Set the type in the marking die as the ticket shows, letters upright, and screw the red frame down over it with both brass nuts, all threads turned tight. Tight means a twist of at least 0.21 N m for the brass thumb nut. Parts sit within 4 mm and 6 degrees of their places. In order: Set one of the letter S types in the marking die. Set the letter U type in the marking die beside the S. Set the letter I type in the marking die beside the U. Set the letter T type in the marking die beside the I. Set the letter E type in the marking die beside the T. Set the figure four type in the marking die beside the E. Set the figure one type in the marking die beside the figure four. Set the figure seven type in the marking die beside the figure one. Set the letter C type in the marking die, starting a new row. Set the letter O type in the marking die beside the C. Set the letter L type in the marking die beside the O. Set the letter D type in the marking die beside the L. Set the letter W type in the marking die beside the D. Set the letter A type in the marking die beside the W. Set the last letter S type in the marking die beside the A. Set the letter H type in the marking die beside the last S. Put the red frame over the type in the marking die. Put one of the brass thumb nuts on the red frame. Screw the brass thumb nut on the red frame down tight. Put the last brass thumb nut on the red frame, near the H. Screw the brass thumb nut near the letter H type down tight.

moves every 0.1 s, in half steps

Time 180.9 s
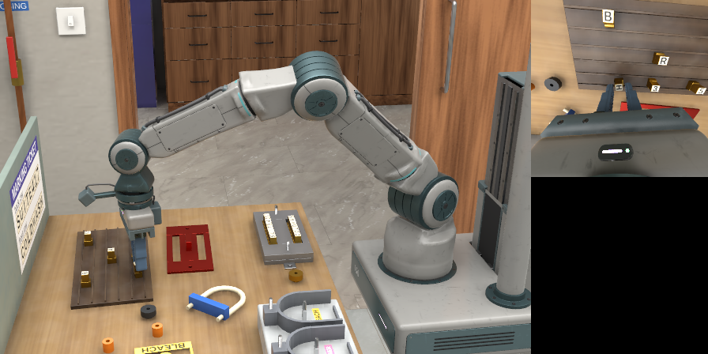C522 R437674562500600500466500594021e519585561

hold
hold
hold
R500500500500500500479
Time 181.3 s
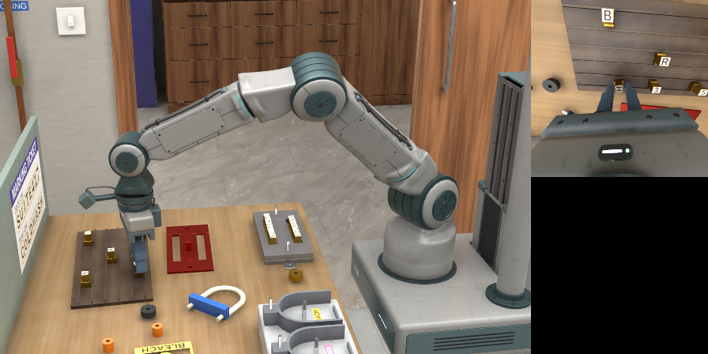C522 R437675562500600500466500594021e519585561

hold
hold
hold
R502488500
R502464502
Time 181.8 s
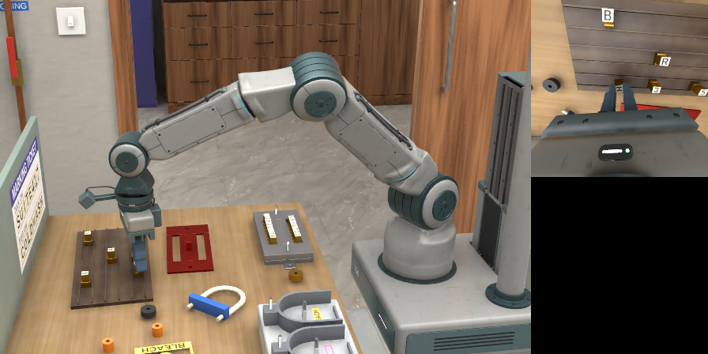C522 R437674562500600500466500594012e519585561

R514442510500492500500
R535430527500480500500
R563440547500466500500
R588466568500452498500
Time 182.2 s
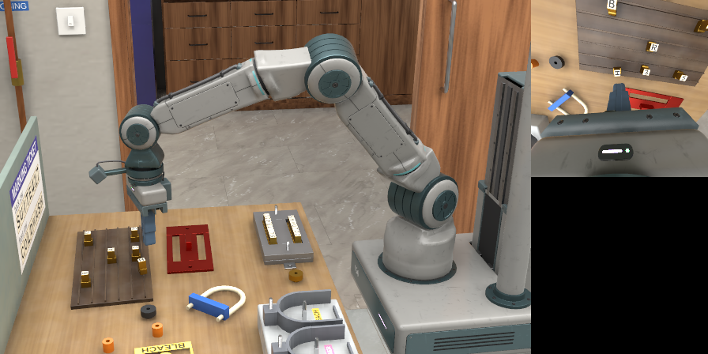C522 R444662567499600500454500589000e528576567

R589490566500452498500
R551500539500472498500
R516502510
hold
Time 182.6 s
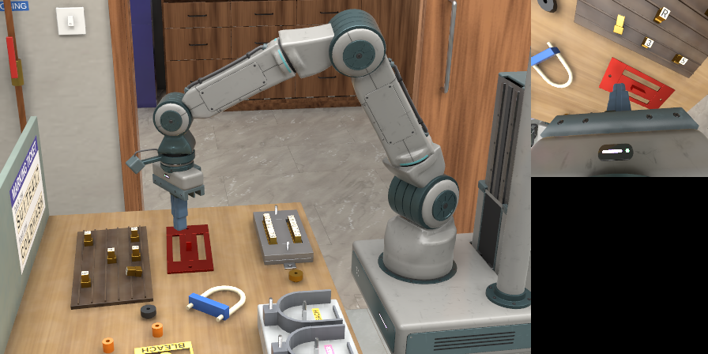C522 R455661576500600500436500577000e536569574

hold
R498500500500502500530
R480500488500510500500
R459500475500522500500
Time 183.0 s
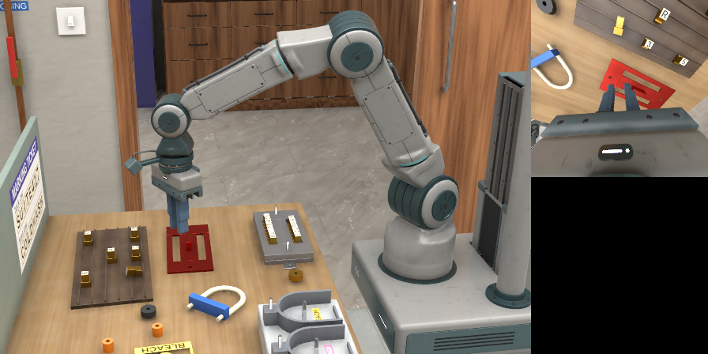C522 R455661575500600500437500577017e535569573

R431500460500536500500
R411500450500546500500
R403504446500548502500
R409512448500544502500
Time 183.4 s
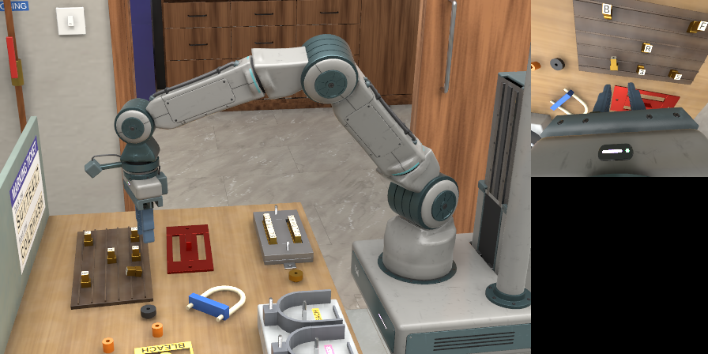C522 R440661567501600500459500591030e522580566

R435524465500528502500
R460530479500514500500
R484522492
hold
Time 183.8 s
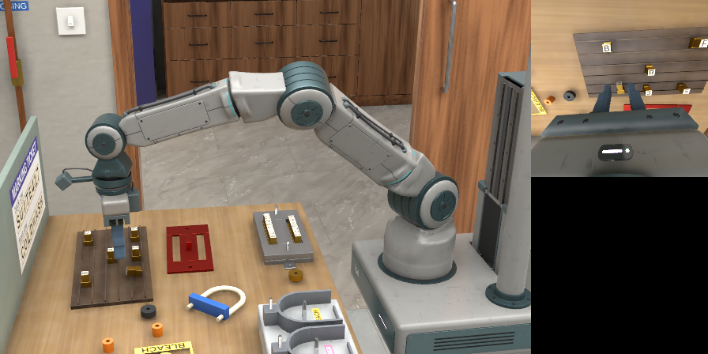C522 R428666560501600500476500597030e514589563

hold
hold
hold
hold
hold
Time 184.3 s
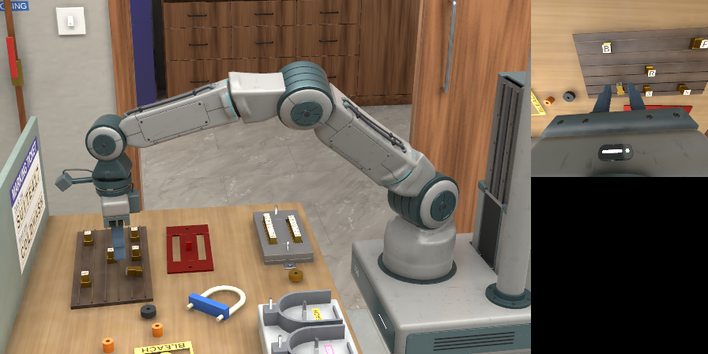C522 R428666560500600500476500597030e514589563

R506504500504496484494
R510510500509490466500
R512516502513488456500
R512516502513490456500
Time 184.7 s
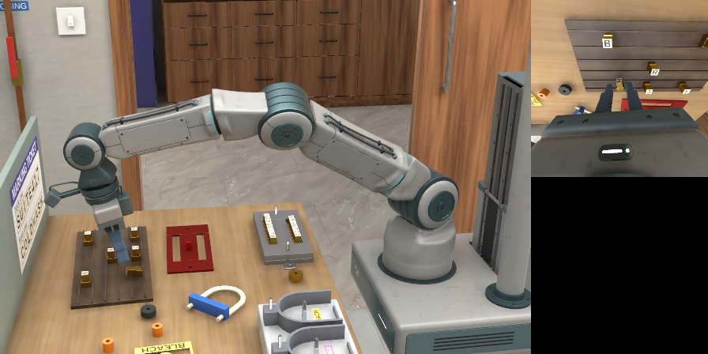C522 R430668560522597507470500595024e506599563

R514518502513492462500
R512526502511492468500
R508528502506496480500
R504528502
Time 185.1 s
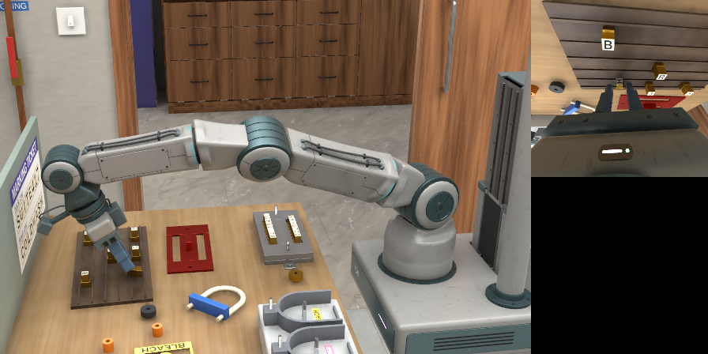C522 R432673560540591515466500594024e496615564

R504524500500500500500
R504520500
R502512500
hold
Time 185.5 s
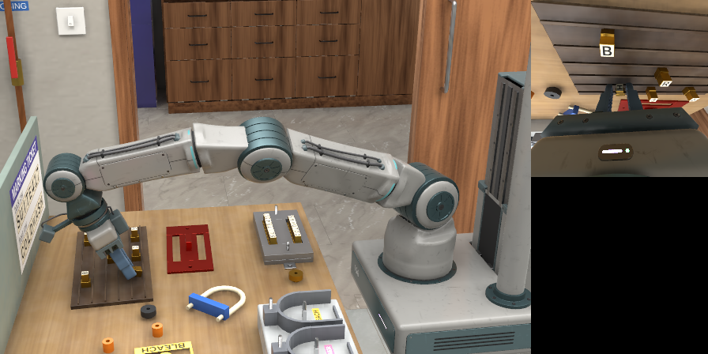C522 R432676561539591515466500594024e496615564

hold
hold
R500500500500500500476
hold
hold
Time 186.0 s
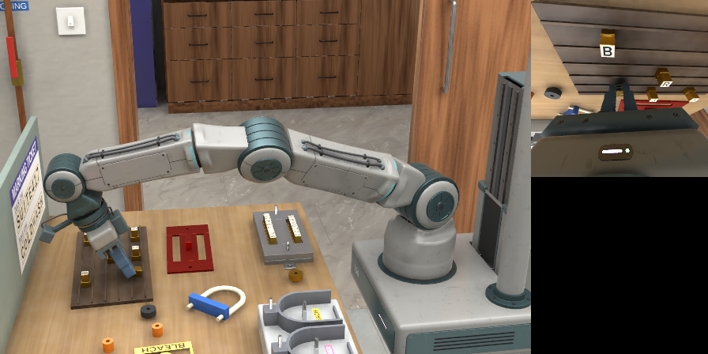C522 R432677560539591515466500594012e496615564

hold
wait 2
R500488500498500504500
R498478500496502512500
R498476500491502526500e544428485
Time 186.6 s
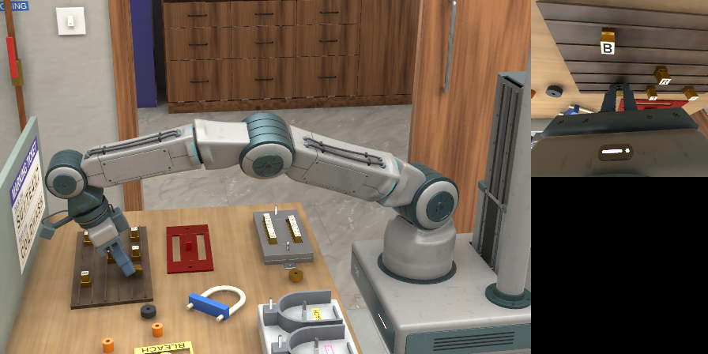C522 R432675560536592513466500594012e498611563

R498484500487504538500
R498488500485506546500
R498490502485506548500
R496492500485504548500
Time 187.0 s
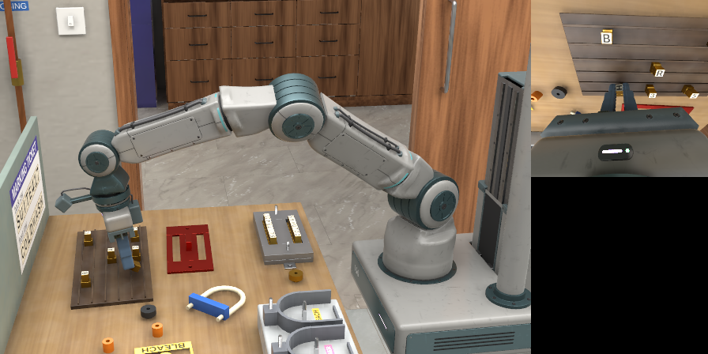C522 R432672560508600503470500595012e512592561

R496494498487504548500
R496494498487506548500
R496496498487506548500
R494496500487506548500
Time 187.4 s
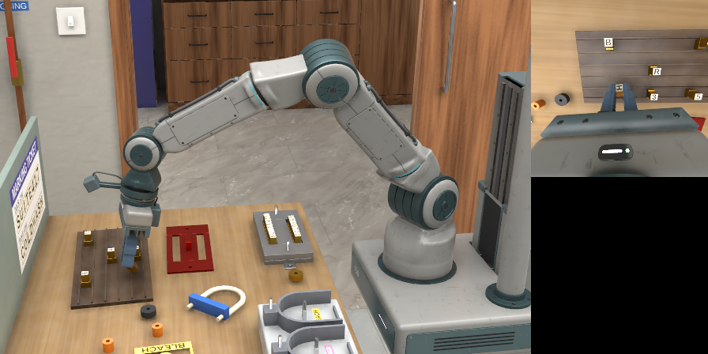C522 R431671560475596493474500596012e526578564

R494496500487504548500
R494496500487504550500
R494498500489506548500
R496500502491506538500
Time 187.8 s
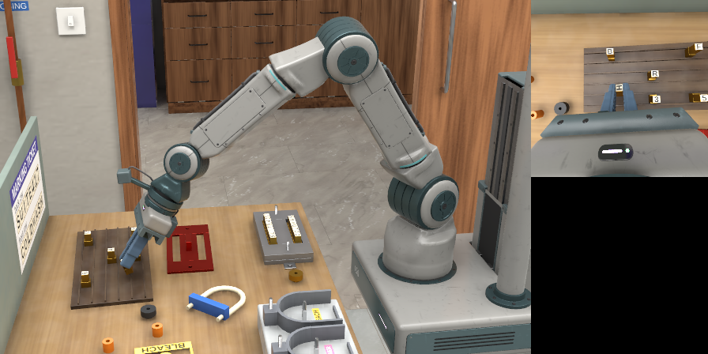C522 R430671559447584487476500597012e533571574

R498502502495504526500
R498500502496502522500
R498500500496502522500
R496500500496502522500
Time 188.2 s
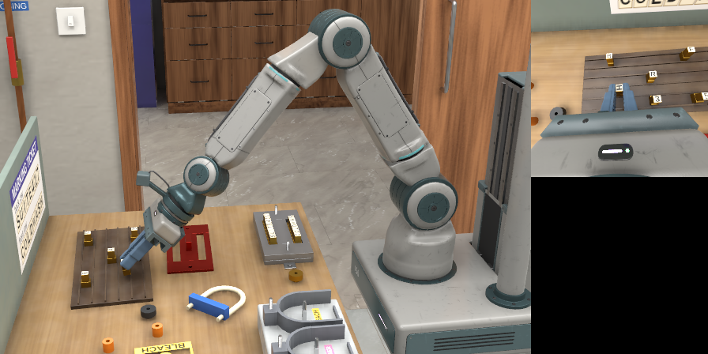C522 R430671560431571486479500598012e530569589

R496506496496502520500
R498510494496500516500
R500514498
R500512500
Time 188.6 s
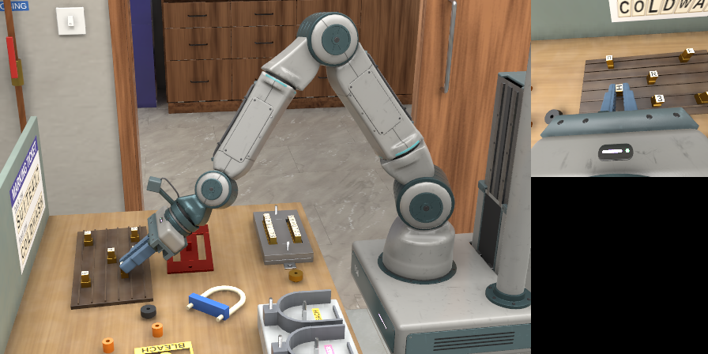C522 R429673560423561485480500598012e526572597

hold
hold
R498504498
R496504498
hold
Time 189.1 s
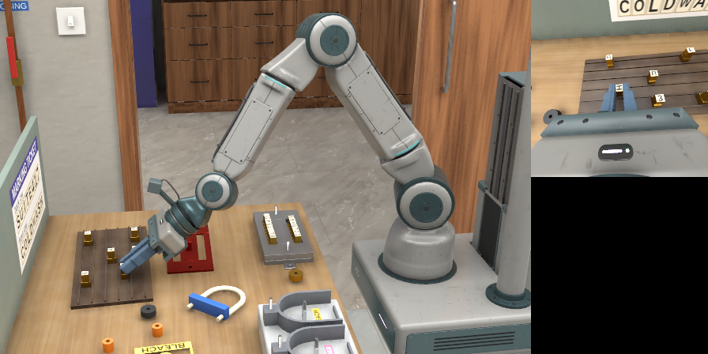C522 R429673560422561485480500598012e526572597

hold
hold
R498504498500500500510
R498504498500500500509
hold
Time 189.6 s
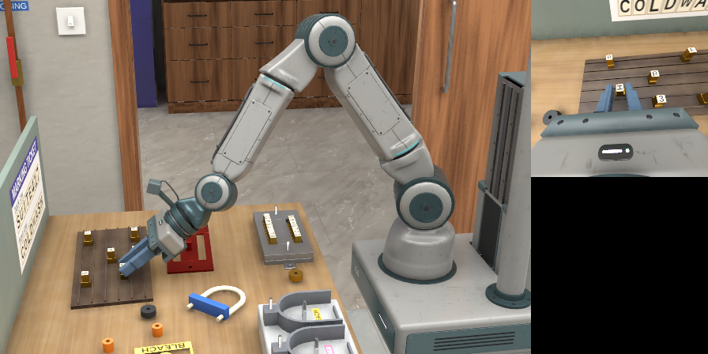C522 R429674559422561484480500598022e525572597

hold
R504492502
R508480502
R510466502500502498500
